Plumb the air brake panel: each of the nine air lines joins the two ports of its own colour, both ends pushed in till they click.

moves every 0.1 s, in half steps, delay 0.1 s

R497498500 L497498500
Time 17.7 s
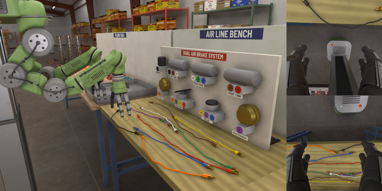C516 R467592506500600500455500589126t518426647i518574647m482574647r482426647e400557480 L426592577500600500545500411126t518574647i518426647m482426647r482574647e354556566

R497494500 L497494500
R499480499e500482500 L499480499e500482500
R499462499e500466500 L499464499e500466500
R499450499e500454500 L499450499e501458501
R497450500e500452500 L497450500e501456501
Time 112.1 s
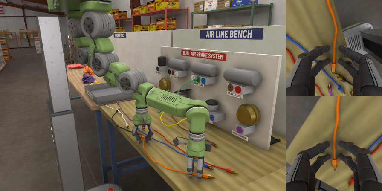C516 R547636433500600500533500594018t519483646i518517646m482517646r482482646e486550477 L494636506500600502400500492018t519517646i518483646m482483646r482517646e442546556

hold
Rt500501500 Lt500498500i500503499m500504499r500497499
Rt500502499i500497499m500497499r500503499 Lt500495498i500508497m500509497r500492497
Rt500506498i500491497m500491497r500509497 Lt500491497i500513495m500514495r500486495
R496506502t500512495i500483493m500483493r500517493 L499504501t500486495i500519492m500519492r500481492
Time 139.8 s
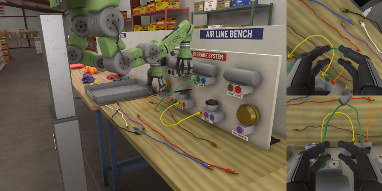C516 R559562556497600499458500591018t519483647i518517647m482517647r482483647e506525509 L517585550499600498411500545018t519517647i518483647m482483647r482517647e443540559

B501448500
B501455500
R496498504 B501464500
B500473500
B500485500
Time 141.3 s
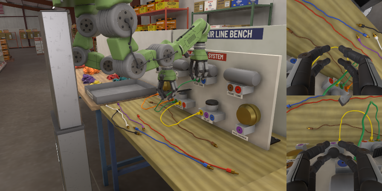C516 R570562535497600499458500591018t519483647i518517647m482517647r482483647e517525488 L528585529499600498411500545018t519517647i518483647m482483647r482517647e454540538

R498508493500508500500 L497498500
R501520482500518497500e497514489 L498500496500498500500
R503536467500534497500e489522479 L501500493500496500500
R505550456501546496500e484526470 L501500490500494500500
R508558453501552496500e484530467 L504502490501492499500
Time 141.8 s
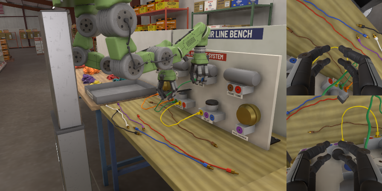C516 R571568531498600499476500597018t519483647i518517647m482517647r482483647e515528486 L528585529499600498410500543018t519517647i518483647m482483647r482517647e454540538

R508560453501554496500e484532470 L502504491501490499500
R509560454500554497500 L503508494500490500500
R508560456500554497500 L506508497500488500500
R508562456498554496500 L507512498500486500500
R508562456500552497500 L508512497501484499500
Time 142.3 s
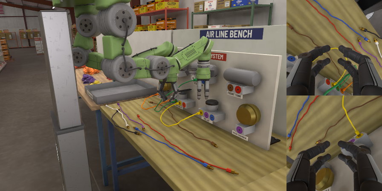C516 R574586517501600499531500595018t519483647i518517647m482517647r482483647e510538476 L530588527499600498405500532018t519517647i518483647m482483647r482517647e456540538

R508562456499552499500 L508516500501482499500
R509564457499554499500 L510520501500480500500
R508566459499552499500 L513522504500476500500
R508566459500552497500 L516526506501474499500
R508566459501554499500 L519530509501470499500
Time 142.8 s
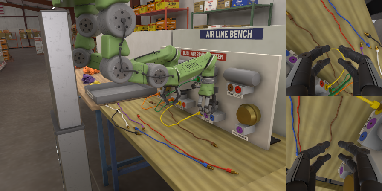C516 R577604506501600498573500569018t519483647i518517647m482517647r482483647e508545470 L534594528500600499401500512018t519517647i518483647m482483647r482517647e459542538

R507566460501552501500 L519534512501468499500
R504564463501548501500 L520536513501466499500
R503558467501542499500 L520538513501466499500
R502542477501532499500 L516528512501474499500
R499524486501520499500 L509518508500484497500
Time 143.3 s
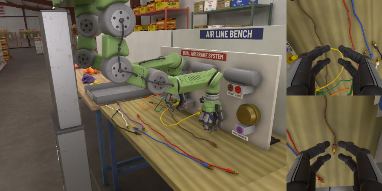C516 R579620497500600499594501533018t519483647i518517647m482517647r482483647e509549467 L540603531500600500401500483018t519517647i518483647m482483647r482517647e463544538

R498510496 L502508504499492499500
R497502500
R497498500500500500500 L497498500
hold
R499498501
R497506506500496500500
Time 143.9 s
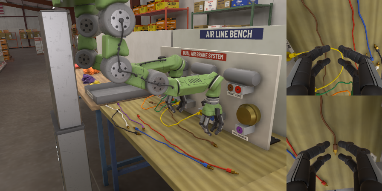C516 R579622496500600500596500529018t519483647i518517647m482517647r482483647e509550466 L541604532500600500402500479018t519517647i518483647m482483647r482517647e464544538

R495518512500492500500
R492534520499486499500
R491546524499484499500
R492548517500488500500
R495540509501494499500
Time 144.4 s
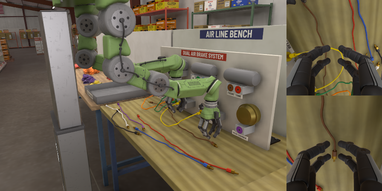C516 R578629500500600499593501538018t519483647i518517647m482517647r482483647e510551469 L541604532500600500402500479018t519517647i518483647m482483647r482517647e464544538

R499528501
R497516500
R497506500500500500500
hold
Ri500501500
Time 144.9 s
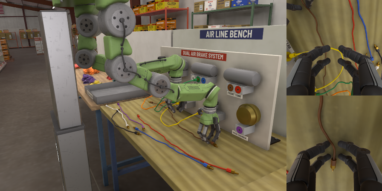C516 R578636501500600499591500540017t519483647i518516646m482517647r482483647e511553469 L541604532500600500402500479018t519517647i518483647m482483647r482517647e464544538

hold
Rt500503500i500498500m500497500r500503500
R496506499t500505500i500496500m500495500r500505500
hold
Rt500505500i500496500m500495500r500505500
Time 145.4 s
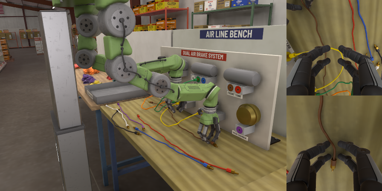C516 R578636501500600499591500541015t518484647i518515646m482515647r482485647e511553469 L541604532500600500402500479018t519517647i518483647m482483647r482517647e464544538

Rt500506500i500496500m500495500r500505500
Ri500496500m500495500r500505500
Rt500506499i500496500m500495500r500505500
R499506499t500506499i500496500m500494499r500506499
R499504499t500506499i500495500m500494499r500507499
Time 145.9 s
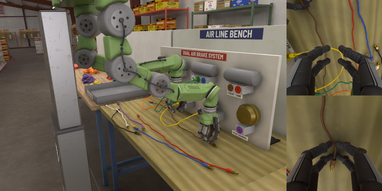C516 R578635501500600499591500541004t518489647i518510646m482510647r482490647e511553469 L541604532500600500402500479018t519517647i518483647m482483647r482517647e464544538

R497498497t500506500m500493499
R496488499t500506499i500494499m500498499r500503499
R494466500t500507499i500493499
R493446502t500504498i500496498m500495498r500505498e487494496
R487446502t500510495i500487494m500486494r500514494e487496496
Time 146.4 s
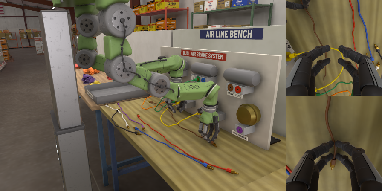C516 R578632501500600499591500540000t519493648i518509648m482510648r482490648e510552469 L541604532500600500402500479018t519517647i518483647m482483647r482517647e464544538

R486456503t500516492i500478488m500477489r500523489
R492474503t500520489i500472484m500470484r500529484
hold
R500498500m500471484
hold
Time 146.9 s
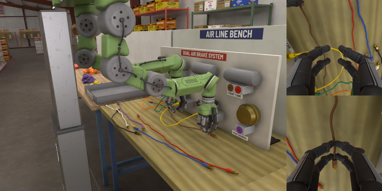C516 R576623502500600499591500540000t519494647i518508648m482509648r482492648e507551468 L541604532500600500402500479018t519517647i518483647m482483647r482517647e464544538

hold
hold
R496490483 L499498499
R497482462501502499500 L503498497
R497468429501506499500 L510498495
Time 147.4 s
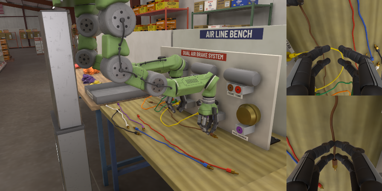C516 R576622499500600499592500540000t519494647i518508648m482509648r482492648e506551466 L541604532500600500402500479018t519517647i518483647m482483647r482517647e464544538

R497456402500508500500 L515498492
R498452387500510500500 L515498489
R498454384499510501500 L514500491
R498456384499508501500 L515498492
R499456385497508500500 L515498492
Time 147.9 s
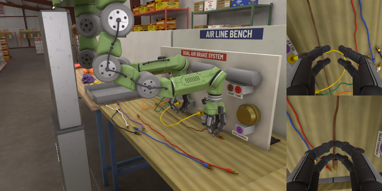C516 R576611472501600500594499533000t519494647i518508648m482509648r482492648e500549457 L545604530500600500402500479018t519517647i518483647m482483647r482517647e469543537

R499458385497510500500 L514498494
R498458384497510500500 L514498494
R498460384499508501500 L514500494
R498460384500508500500 L514498494
R498458384499510499500 L514498494
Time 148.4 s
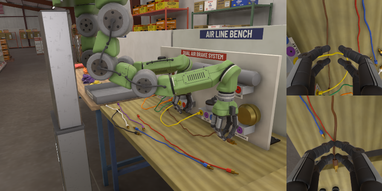C516 R577601444500600500597500526000t519494647i518508648m482509648r482492648e500546451 L550604528500600500402500479018t519517647i518483647m482483647r482517647e473541536

R498456387497510500500e525486466 L511500494
R496452388499508501500e532482462 L511498494
R498448390499506501500 L510498495
R498444390497508500500 L510498495
R497442391499508499500 L511500494
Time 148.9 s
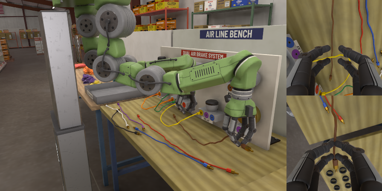C516 R577589413500600501598500518000t519494647i518508648m482509648r482492648e506541441 L554604526500600500402500479018t519517647i518483647m482483647r482517647e477540535

R497442394499506499500 L511498494500502500500
R497442394497506500500 L511496494
R498444393499506501500 L510500495
R498448390500506500500 L510500495
R497464397499506499500 L510498495
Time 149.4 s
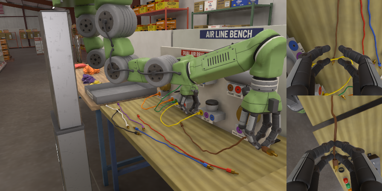C516 R577573380500600501599500512000t519494647i518508648m482509648r482492648e517527422 L558604524500600500402500480018t519517647i518483647m482483647r482517647e481539534

R496484410499506499500 L508498497
R496506442 L506498500
R498518476
R497514497e503522497 Le503498500
R497504503
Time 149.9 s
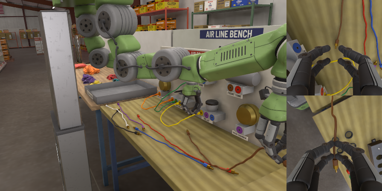C516 R577573363500600501600500509000t519494647i518508648m482509648r482492648e521525413 L560604523500600500402500480018t519517647i518483647m482483647r482517647e483538534

hold
R497498503499500499500
hold
hold
L497498500
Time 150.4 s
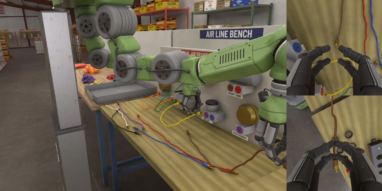C516 R577573363501600500600499508000t519494647i518508648m482509648r482492648e520526413 L560604523500600500402500480018t519517647i518483647m482483647r482517647e483538534

hold
L496502499
L496514496501504499500
L492530490501508499500
L489548482500512500500
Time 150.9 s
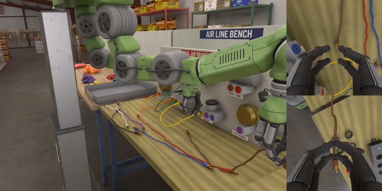C516 R578573363501600500600499508000t519494647i518508648m482509648r482492648e520526413 L559608522500600500401500483018t519517647i518483647m482483647r482517647e483539533

L489560476500514500500
L489564474501514499500
L488566475501514499500
L488566478500514500500
L489562482499512499500
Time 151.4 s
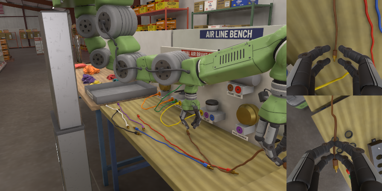C516 R578573363501600500600499508000t519494647i518508648m482509648r482492648e520526413 L557624516500600501400500495018t519517647i518483647m482483647r482517647e483544531

L492556488500508497500
L494544495
L497526497
L497514500
hold
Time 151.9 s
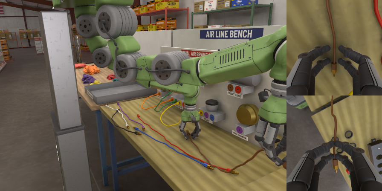C516 R577573363501600500600499508000t519494647i518508648m482509648r482492648e520526413 L557635513500600501400500500019t519517647i518483647m482483647r482517647e485547529

L496506502
hold
Lr500500499
L496506502500500500500t500495500i500504500m500505500r500495500
Li500505500m500506500
L496508502r500495500
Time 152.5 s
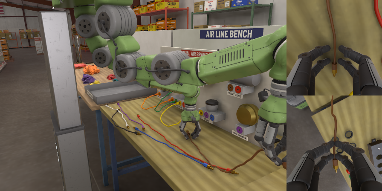C516 R577573363501600500600499508000t519494647i518508648m482509648r482492648e521526413 L557635513500600501400500500018t519517647i518483647m482484647r482516646e485547529

Lt500494500i500505500m500506500r500494500
Li500505500m500506500r500494500
Lt500494500i500505500m500506500r500495500
L497506503t500494500i500505500m500506500r500494500
Lt500494500i500505500m500507499r500493499
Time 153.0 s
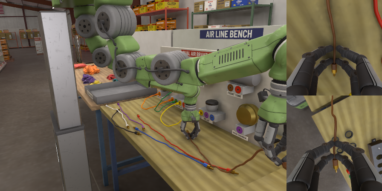C516 R577573363501600500600499508000t519494647i518508648m482509648r482492648e521526413 L557635513500600501400500500003t519510647i518491647m482491648r482511647e486546529

L494504503t500493499i500506499m500508499r500492499
L494498503t500492499i500508499m500504499r500496499
L494484503t500494498i500506498m500507497r500493497
L496460499t500487494i500517492m500518491r500482492
L497444494t500481490i500526486m500527486r500473486
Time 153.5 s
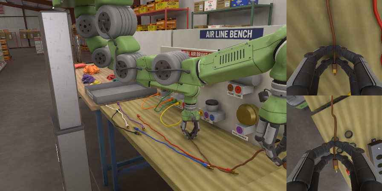C516 R578573363500600500600500508000t519494647i518508648m482509648r482492648e521526413 L557634513500600501400500500002t519508649i518491649m482492649r482510649e485547529

L495446493t500477488i500531483m500531482r500469483
L494460495t500478488
L496480499t500479489i500529484m500529484r500471484
Lt500484492i500522489m500522489r500478489
R499498501 Lt500487494i500517492m500518492r500482492
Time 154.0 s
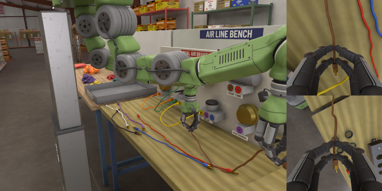C516 R577573363501600500600499508000t519494647i518508648m482509648r482492648e520526413 L556623512501600501400501500001t519508649i518491648m482492648r482510648e482544529

hold
hold
L497498500
hold
Li500518492r500481492
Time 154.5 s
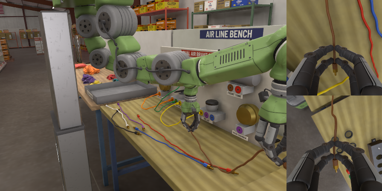C516 R578573363501600500600499508000t519494647i518508648m482509648r482492648e520526413 L556623512500600501400500500001t519508649i518491649m482492649r482510649e482544529

R499498516500496500500 L493488505500504500500m500519491
R500498535500488500500e502500507 L488472510499508501500t500486493i500519491r500480491e489506506
R504496566500474500500e495516536 L477450519499512501500m500520490
R507494599500462500500 L466428528499518501500t500485493i500521490m500521490r500478490
R509496614500456500500 L459416533499522499500t500483491i500523488m500524487r500476488
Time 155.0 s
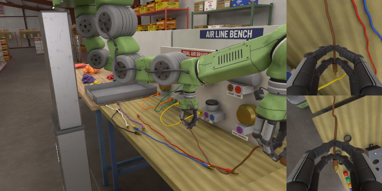C516 R579573373500600500598500522000t519494647i518508648m482509648r482492648e518529421 L553615515500600501400500507001t519508648i518491648m482492649r482510649e476544531

R511498616500454500500 L456416533499522501500t500481491i500526487m500526486r500473487e460498517
R514498615500452500500 L456418533499520501500t500480489i500528485m500529484r500471484
R515500611501454501500e490498550 L458422534499520501500t500478488i500530483m500531482r500469483e485494508
R516502604501456501500 L459428533500518503500
R515502593501460501500 L460438532499516501500
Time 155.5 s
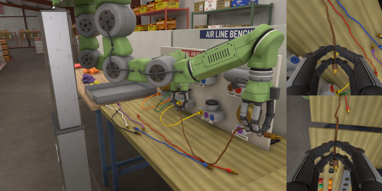C516 R582573404500600499580500561000t519494647i518508648m482509648r482492648e515532436 L542594524501600499403501526001t519508648i518491648m482492649r482510649e466543536

R510500569503470500500 L467454524500512503500
R503498544501482499500 L480470516500506503500
R501498523501492499500 L488486508
hold
L497498500
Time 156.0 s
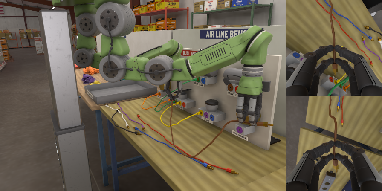C516 R585573417501600500566500575000t519494647i518508648m482509648r482492648e514532440 L536585528499600499406500533001t519508648i518491648m482492649r482510649e462540537

L499498501500502500500
R496498502
hold
hold
L497498500
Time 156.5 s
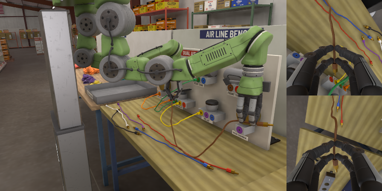C516 R585573417501600500566499575000t519494647i518508648m482509648r482492648e514532440 L537585528499600499406500534001t519508648i518491648m482492649r482510649e462540537

hold
B494500500
B480501500
B465502500
B457502499
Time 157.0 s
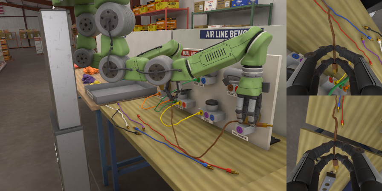C516 R582574416500600500566500575000t519494647i518508648m482509648r482492648e506532437 L534586527498600498406499534001t519508648i518491648m482492649r482510649e455540534

B459502499
B470501499
hold
hold
hold
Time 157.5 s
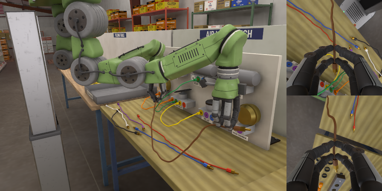C516 R562572407502600501566498575000t519494647i518508648m482509648r482492648e495533432 L514583518501600499406501534001t519508648i518491648m482492649r482510649e444540529

hold
hold
hold
hold
hold
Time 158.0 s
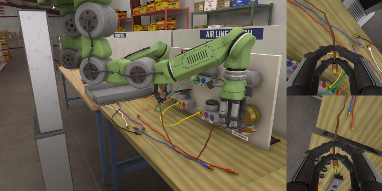C516 R567574409501600500566500575000t519494647i518508648m482509648r482492648e495532432 L519585520499600499406499534001t519508648i518491648m482492649r482510649e444540529

hold
hold
R503500503 L503502503
R499498510500496500500 L496498510500502500500
R497494524500490500500e500494508 L491490524500508500500
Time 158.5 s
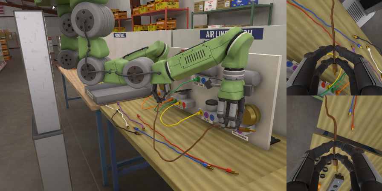C516 R567574409500600500566500575000t519494647i518508648m482509648r482492648e496532432 L519585520499600499406499534001t519508648i518491648m482492649r482510649e444540529

R502494551497480500500e501490520 L491482551499516499500e503496506
R514496583497468500500 L495476585499524499500
R520498605500460500500 L499476608500530500500
R522494612500458500500 L504474614499534501500
R519494610500458500500 L504474612499532501500
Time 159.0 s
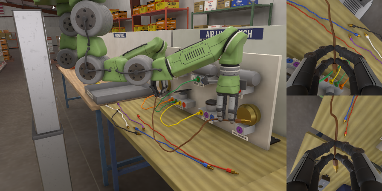C516 R570573425501600499548501588000t519494647i518508648m482509648r482492648e496531438 L518581536499600498413500550001t519508648i518491648m482492649r482510649e444539534

R516492607501458499500 L503472609499532501500
R513490607501456499500 L501470609501532501500
R510488607501456499500 L501472609501532501500
R510488607503456500500 L505474610499532501500
R512486608503456500500e527496541 L509474609499530501500
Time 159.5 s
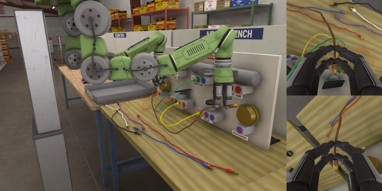C516 R575571458501600499505501600000t519494647i518508648m482509648r482492648e501529451 L519573569496600497435500576001t519508648i518491648m482492649r482510649e453533548

R513486610501458499500 L512476608500530503500
R515486608500458500500 L515476608500530503500
R516486601500460500500 L519476601500526503500
R518490593501464499500 L521482592500524503500
R519492571501474499500 L523488570501518501500
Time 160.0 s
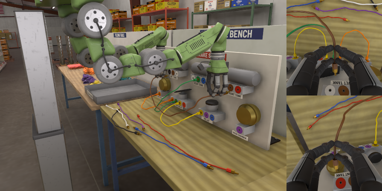C516 R579568487501600499466501594000t519494647i518508648m482509648r482492648e509526463 L524567598492600496457500590001t519508648i518491648m482492649r482510649e466526564

R518496543503486500500 L522494541501510499500
R512498519503494500500 L515498516
L504496501
Le497452497
hold
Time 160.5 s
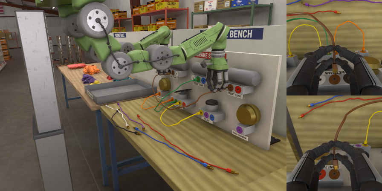C516 R583568496501600500457500590000t519494647i518508648m482509648r482492648e512524467 L528566607492600497464500593001t519508648i518491648m482492649r482510649e470524569

Le497452497
L499500499
hold
hold
hold
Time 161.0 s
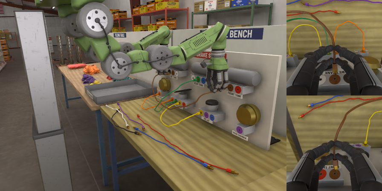C516 R583568496501600500457500590000t519494647i518508648m482509648r482492648e513525467 L528567607492600497463500593001t519508648i518491648m482492649r482510649e470525569

hold
hold
hold
hold
hold
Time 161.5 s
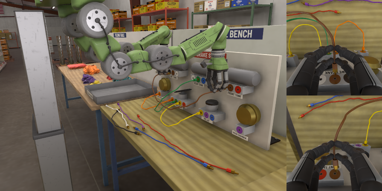C516 R583568495501600501457500590000t519494647i518508648m482509648r482492648e512525467 L528566607492600497463500593001t519508648i518491648m482492649r482510649e470525569

R506496503496506507500 L503496497500502500500
R512494505494512516500 L508494497
R513494504494510513500 L510496498
R509498502496504507500 L507498501499500501500e513486504
R506498503 L506496503e513484506
